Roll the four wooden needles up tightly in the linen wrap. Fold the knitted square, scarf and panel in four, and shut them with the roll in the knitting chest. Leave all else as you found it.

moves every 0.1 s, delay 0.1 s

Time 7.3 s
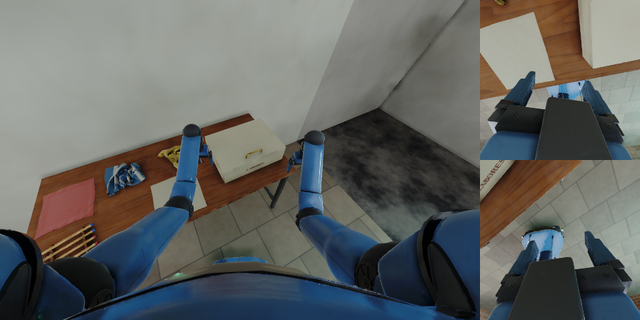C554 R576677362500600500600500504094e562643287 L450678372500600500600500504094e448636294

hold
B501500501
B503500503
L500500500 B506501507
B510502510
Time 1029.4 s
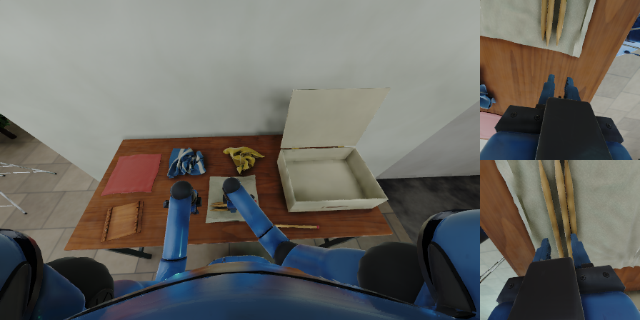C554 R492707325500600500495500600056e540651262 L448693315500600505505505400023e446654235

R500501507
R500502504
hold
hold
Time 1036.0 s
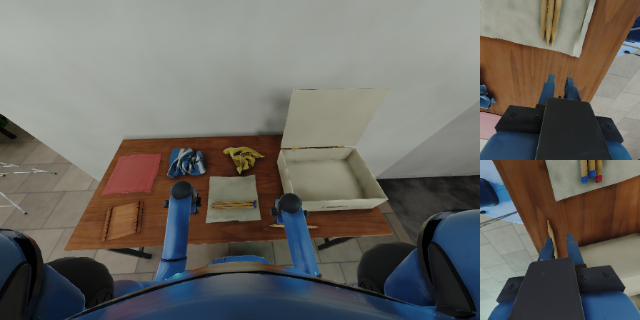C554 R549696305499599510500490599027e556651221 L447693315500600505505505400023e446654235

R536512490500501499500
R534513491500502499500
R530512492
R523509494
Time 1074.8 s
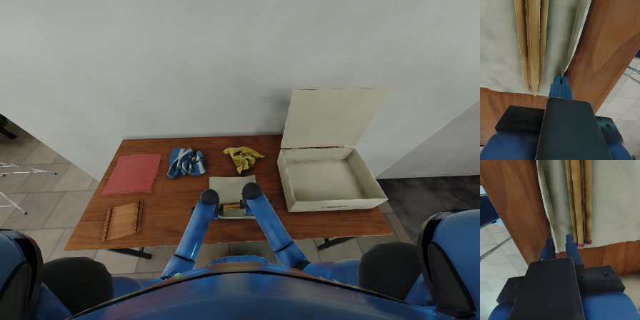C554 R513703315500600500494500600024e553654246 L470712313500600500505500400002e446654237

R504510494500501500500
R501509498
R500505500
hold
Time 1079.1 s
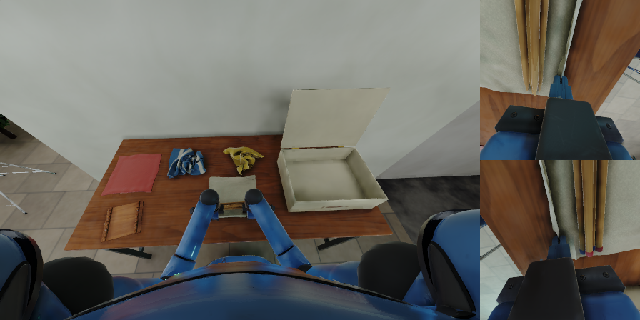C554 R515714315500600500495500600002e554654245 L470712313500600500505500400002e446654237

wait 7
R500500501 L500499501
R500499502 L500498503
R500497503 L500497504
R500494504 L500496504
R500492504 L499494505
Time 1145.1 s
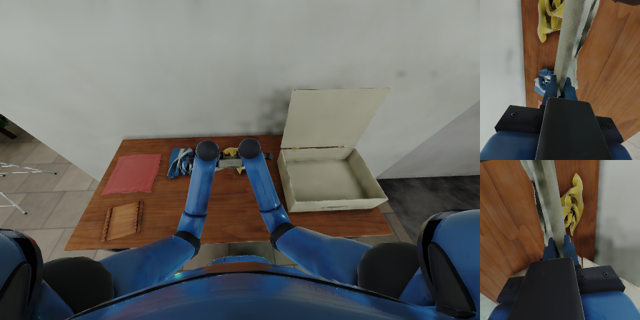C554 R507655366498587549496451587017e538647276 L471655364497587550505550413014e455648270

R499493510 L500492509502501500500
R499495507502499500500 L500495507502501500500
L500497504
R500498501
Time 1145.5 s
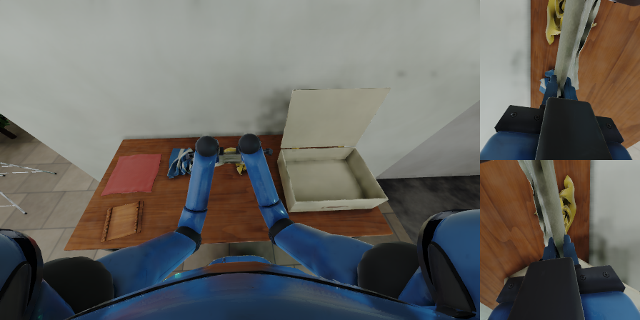C554 R507652371498585553495447585016e537645279 L471652369497585553505553416014e456647274

hold
R500499499500500500500
hold
R500500500
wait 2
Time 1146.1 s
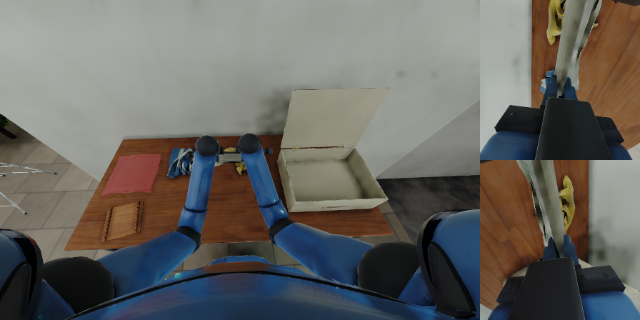C554 R507652371498585553496447585016e537645279 L471652369497585553505553416014e456647274

hold
hold
hold
hold
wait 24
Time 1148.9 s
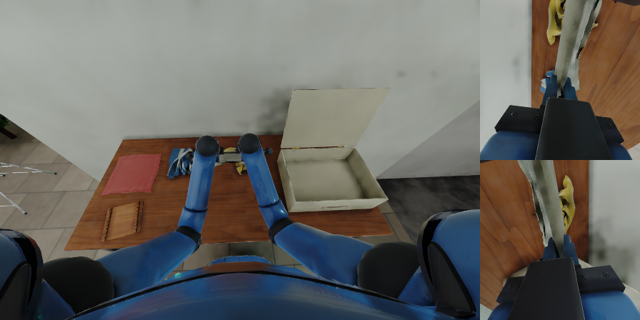C554 R507652371498585553496447585016e537645280 L471652369497585553505553416014e456647274

hold
hold
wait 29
B500499500
B500494500
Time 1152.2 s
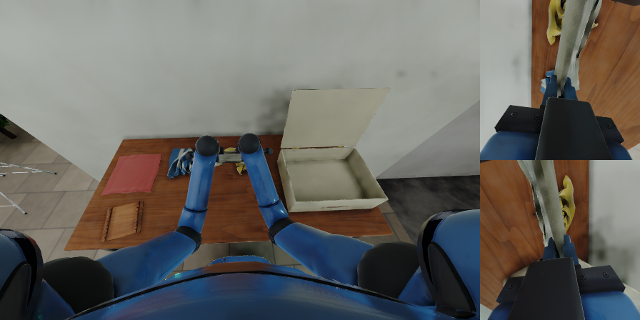C554 R507652371498585553495447585016e537645280 L471652369497584553505553416014e456647274

B500486500
B501477501
B501470501
B501462500
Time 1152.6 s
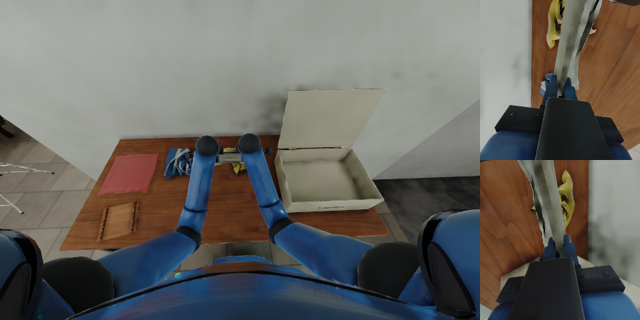C554 R508652371498585553495447585016e537645279 L472652369497585553505553416014e456647274

B501456500
B502450501
B502446501
B502442501
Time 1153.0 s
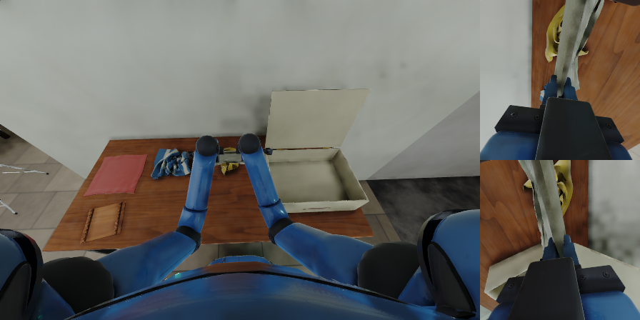C554 R507652371498585553496447585017e538645280 L471652369497585553505553416014e456647274

B502440501
B502438501
B502437501
B502437501
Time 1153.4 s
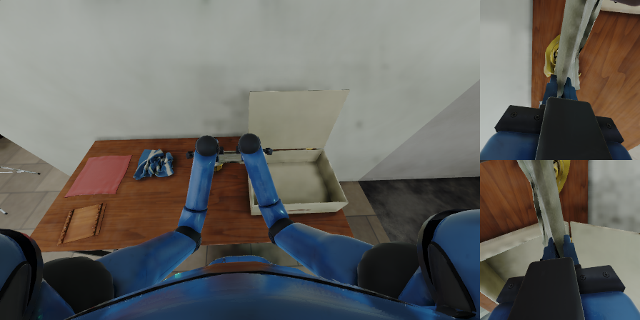C554 R507652371498585553496447585017e537645279 L471652369497585553505553416014e456647274

B502439501
B501443501
B501447501
B502451501
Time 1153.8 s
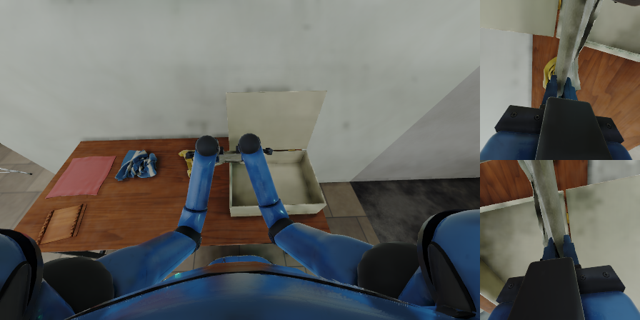C554 R507652371497585553496447585016e536645279 L471652369497585553505553416014e455647273

B502457501
B501464501
B501471500
B501479500
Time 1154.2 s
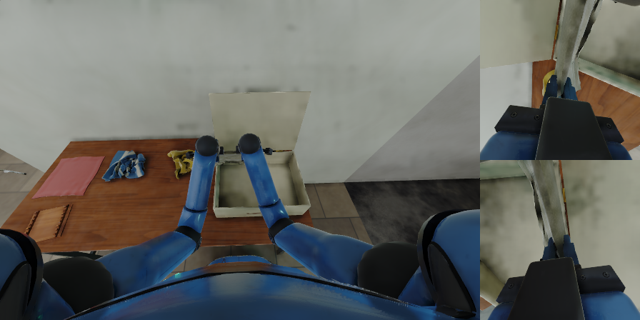C554 R507652371497585553496447585016e536645279 L471652369497585553505553416014e455647273

B500487500
B500494500
hold
L498500499
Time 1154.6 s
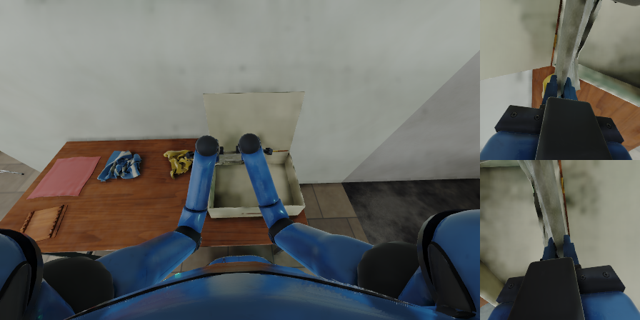C554 R507652371498585553496447585016e537645280 L471652369497585553505553416014e455647274

hold
hold
hold
hold
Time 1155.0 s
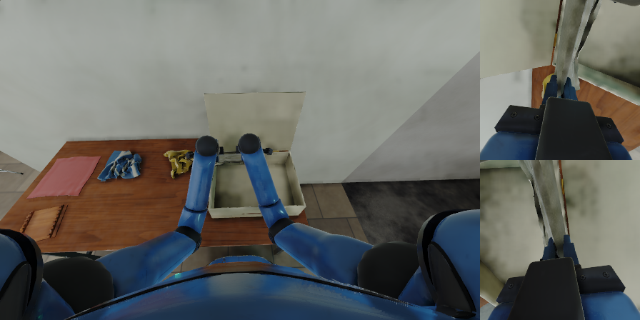C554 R507652371498585553495447585016e537645279 L471652369497585553505553416014e456647273

hold
hold
L499500500500500500500
hold
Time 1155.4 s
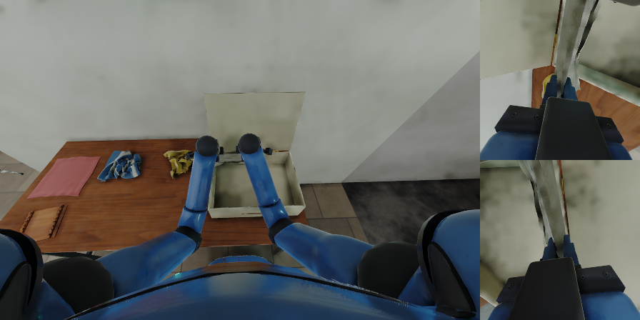C554 R507652371498585553495447585016e537645279 L471652369497585553505553416014e456647274

hold
hold
hold
hold
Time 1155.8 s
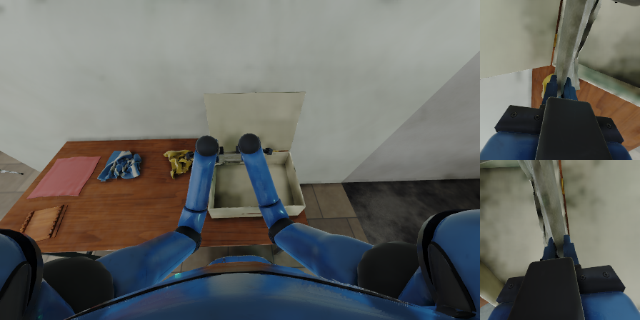C554 R507652371498585553496447585016e537645279 L471652369497585553505553416014e456647274

hold
hold
hold
hold
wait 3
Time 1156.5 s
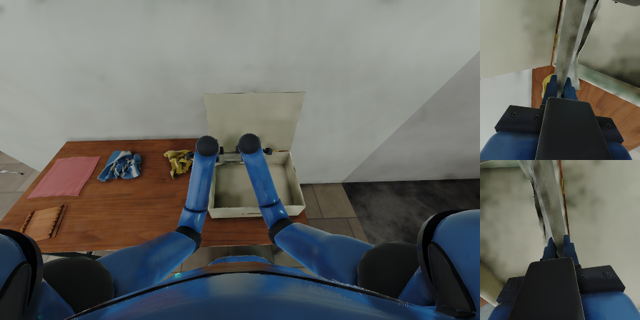C554 R507652371498585553496447585016e537645279 L471652369497585553505553416014e456647274

hold
hold
hold
hold
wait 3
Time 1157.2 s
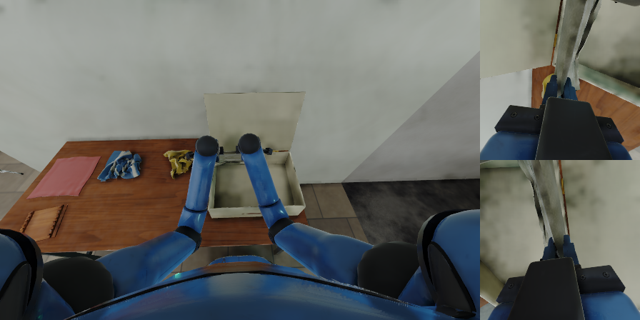C554 R507652371498585553496447585016e537645279 L471652369497585553505553416014e456647274

hold
hold
hold
hold
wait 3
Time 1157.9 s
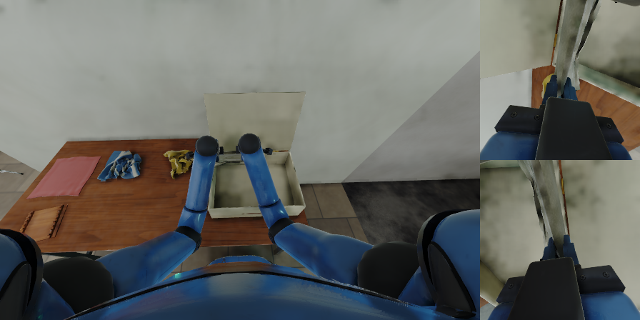C554 R507652371498585553496447585016e537645279 L471652369497585553505553416014e456647274

hold
hold
hold
hold
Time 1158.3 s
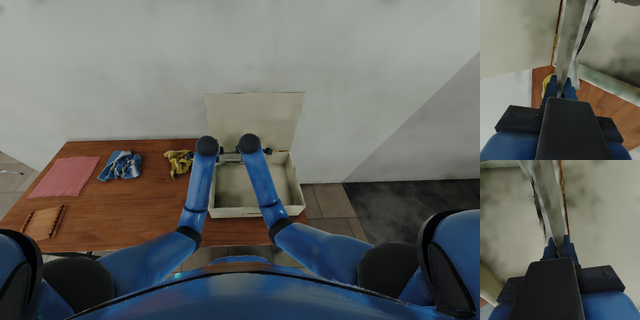C554 R507652371498585553496447585016e537645279 L471652369497585553505553416014e456647274

hold
hold
hold
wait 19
R504500500 L504500500
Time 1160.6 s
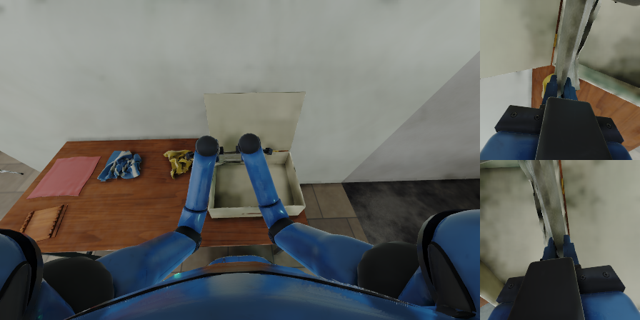C554 R507652371498585553496447585016e537645279 L471652369497585553505553416014e456647274

R508500501499500500500 L508500501499500500500
R512501501498500500500 L512501502498501500500
R516502502498500500500 L516502502497501500500
R518502503498500500500 L518502503497501500500
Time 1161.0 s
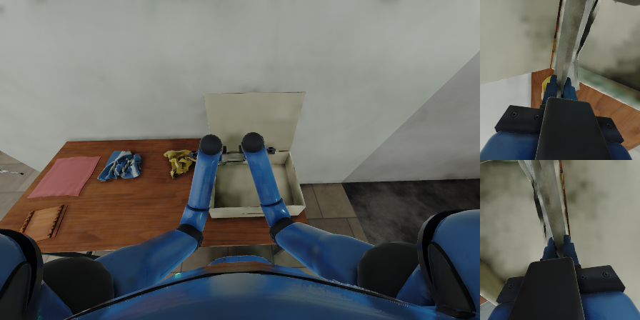C554 R511652372498586551496449586016e538645280 L475652370497586552505552415015e457646275

R520502503497500500500 L520502503497501500500
R521502503497500500500 L521503503497501500500
R521502503497500500500 L521502503497501500500
R521501503497500500500 L521502503497501500500
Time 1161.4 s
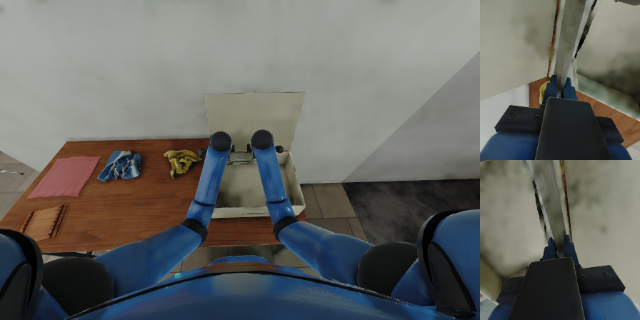C554 R521654373498588547496453588016e542645282 L485654371498588547505547412014e462643280

R520501503497500500500 L520503503497501500500
R520502503497500500500 L520503503497501500500
R520503503497500500500 L520503503497501500500
R519506503497500500500 L519506503496501500500
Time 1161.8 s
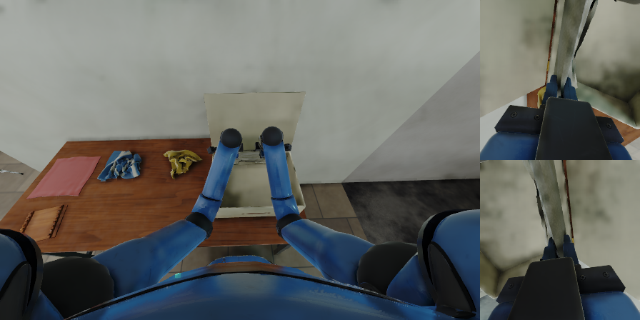C554 R530655375498590543496457590016e545645284 L494655373498590543504543410014e466640283

R517509503496500500500 L517510503496501500500
R513514502495500500500 L513515502495501500500
R508517501495500500500 L508518502495501500500
R504519501495500500500 L504520501495501500500
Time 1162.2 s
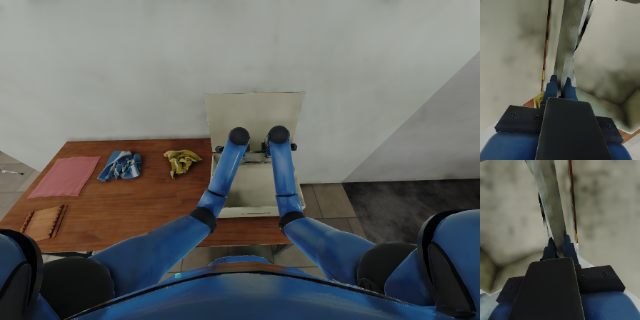C554 R535660376499593537496463593016e547644285 L499660374498593538504538408015e469638286

R501521501495500499500 L501521500495501500500
R500521500495500500500 L499521500495501500500
R500520500496500500500 L499521500495501500500
R500520501496500500500 L500521500495501500500
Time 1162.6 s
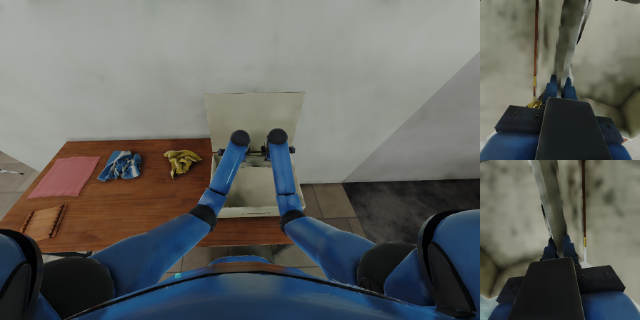C554 R536671376499596529497471596016e548644285 L500671374499596530504530405015e469637287

R500520501495499500500 L500521501495501500500
R500518501495499500500 L500519501495501500500
R500516500496500500500 L499517500496501500500
R500512500497500500500 L499513499497500500500
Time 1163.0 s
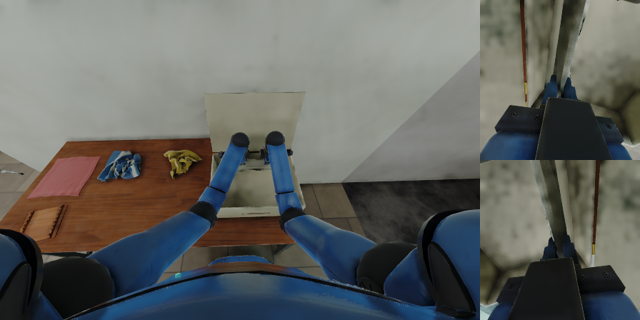C554 R536679377499597522496478597016e548643287 L500679375499597523504523403015e469636289

R500508500 L500509499498500500500
R500506499499500500492 L500505499499501500500
R500505497499500500492 L500505497
R500506496499499500492 L500506496498501501500
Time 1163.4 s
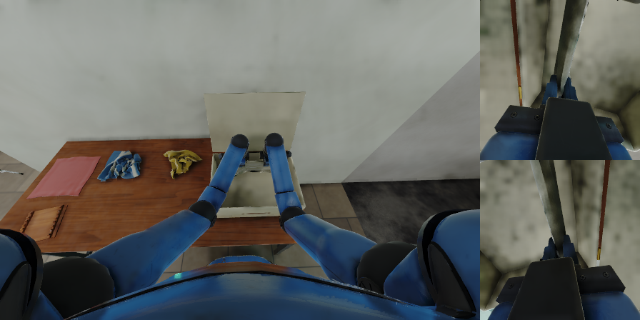C554 R536683376499598520497480598016e548643287 L500683375500598521505521402015e469636290

R500508495499499500500 L500508495
R500509494499500500500 L500509494498501500500
R501509493498500500500 L500510492
R500509491498499500500 L500510491498501500500
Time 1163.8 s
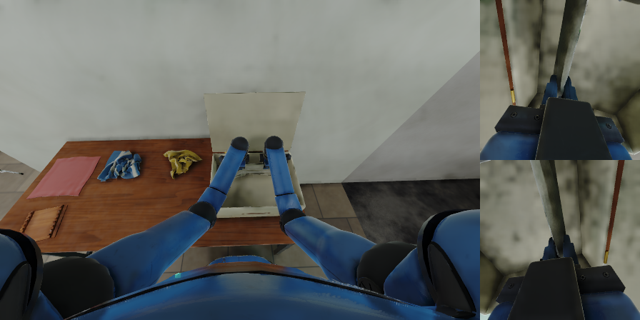C554 R536687374499598518497482598016e548644285 L500687372500598518505518402015e468637288

R500508490498499500500 L500509490
R501506489 L500507488
R501505488499500500500 L500505488499501500500
R501505488499500499500 L500505488498501501500
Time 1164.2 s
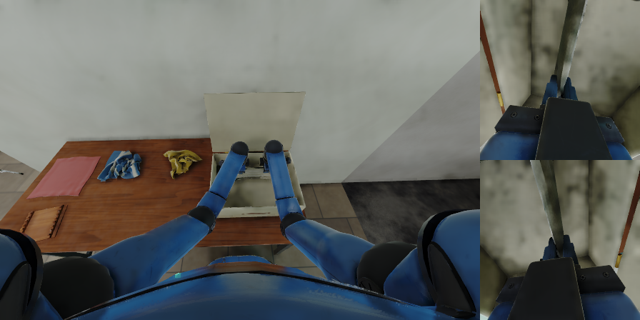C554 R536690369499599516496484599015e549646282 L500690367500599516504516401015e467639285

R501505488 L500505488
R500505488499499500500 L500506488499500500500
R500505488498499500500 L500506488498500500500
R501504488498500500500 L500505488498501500500
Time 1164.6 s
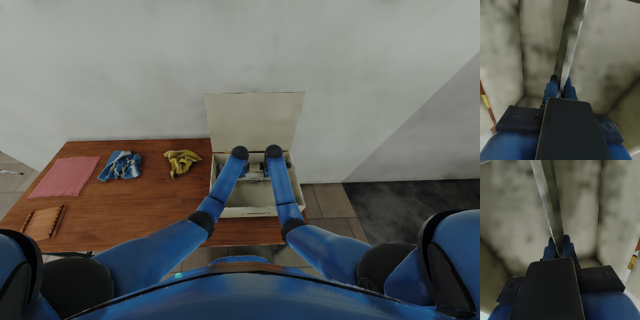C554 R536692365500599514496486599015e549647279 L500693363500599515505515401014e467641282

R501505488498500500500 L500505488498501500500
R501505488 L500505487
R501504488499499500500 L500505487498500501500
R501505487498500500500 L500505487
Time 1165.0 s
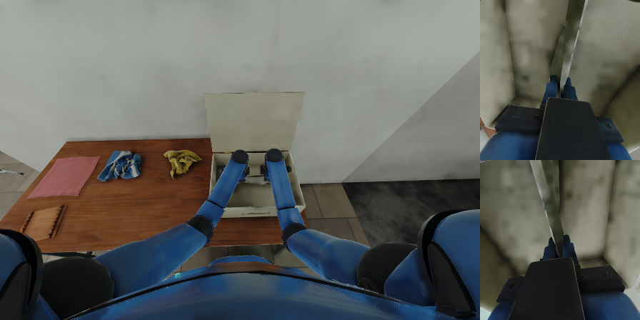C554 R537695359500599512496488599015e549649274 L501695357499599512504512401014e466643278

R500505488498500500500 L500505488498501500500
R500505488 L500505488
R501505488498500500500 L500505488498501500500
R501504488 L500505488498500500500
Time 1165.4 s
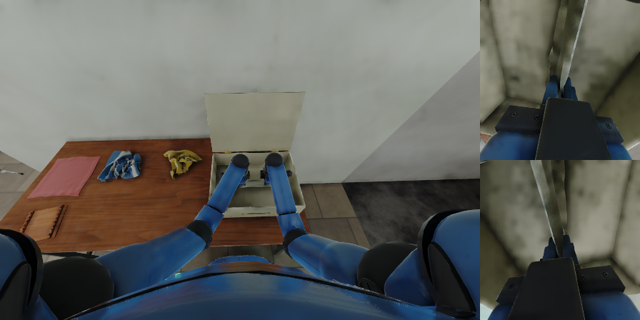C554 R537698353500600509496491600015e550650270 L501697352500600509504509401014e465645275

R500504488498499500500 L500505487498500500500
R500505487497499500500 L500505487498501500500
R501505488 L500505488497501500500
R501504489498500500500 L501505489
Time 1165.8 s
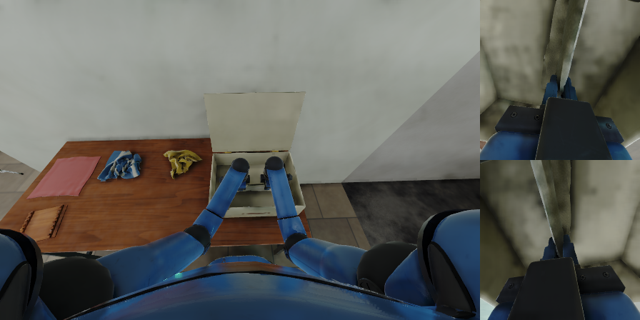C554 R537700348500600506496494600015e550651266 L501700346500600506504506400014e464646272

R501504490498500500500 L500504489498500500500
R500502492 L500503491498500500500
R500501495499500500500 L500502494
R500501497 L500501497
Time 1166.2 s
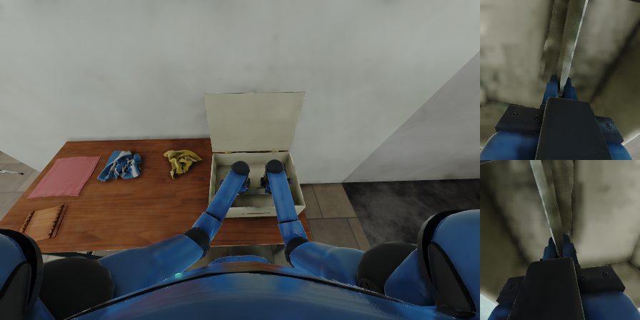C554 R537701345500600504496496600015e551652264 L501701343500600504504504400014e463647270

hold
hold
hold
hold
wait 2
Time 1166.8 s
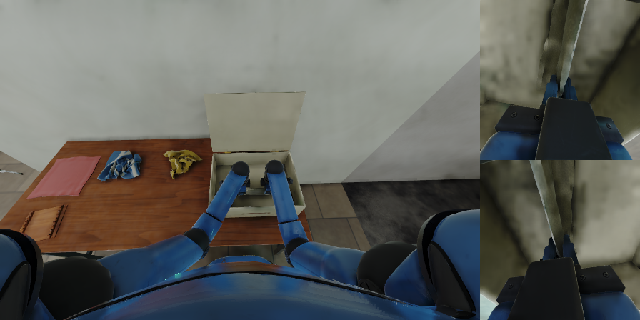C554 R537701344500600503496497600015e551652264 L501701342500600504504504400014e463647270

hold
hold
hold
hold
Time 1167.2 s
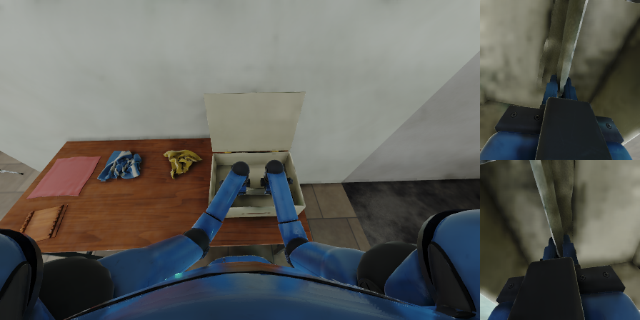C554 R537701344500600503496497600015e551652264 L501701342500600504504504400014e463647270

hold
hold
hold
hold
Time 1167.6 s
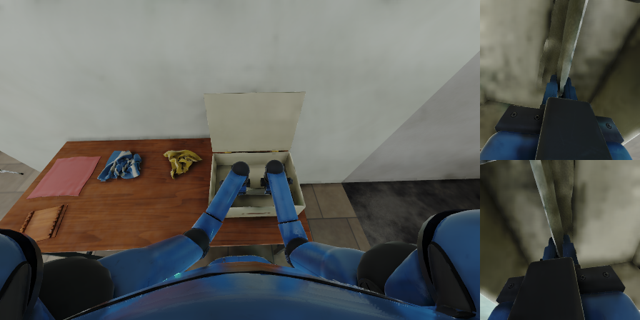C554 R537701344500600503496497600015e551652264 L501701343500600504504504400014e463647270

hold
hold
hold
hold
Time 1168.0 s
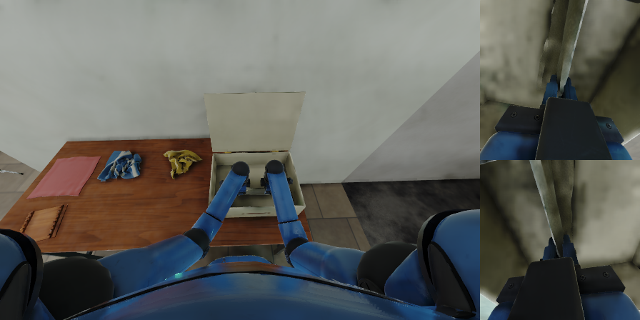C554 R537701344500600503496497600015e551652264 L501701342500600504504504400014e463647270

hold
hold
hold
hold
